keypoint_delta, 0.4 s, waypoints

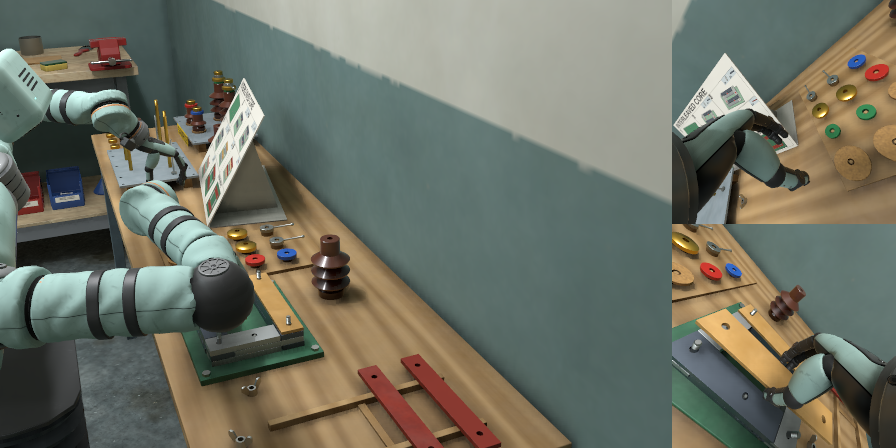R -213 599 1096, 2 100 0, 92 -1 38, 34, tips 13 16 104, 18 62 105, 3 62 105. L -378 542 1478, 0 100 0, -80 0 -59, 53, tips 13 -7 104, 17 -72 105, 3 -72 105. Base. Camera 1493, -1 40 92, 100 2 0

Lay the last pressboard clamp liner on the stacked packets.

R497515505512499508486499497t502524493i499483496m500491497 L501500500496499496503500502t500500500i500500500m500500500 B500500500
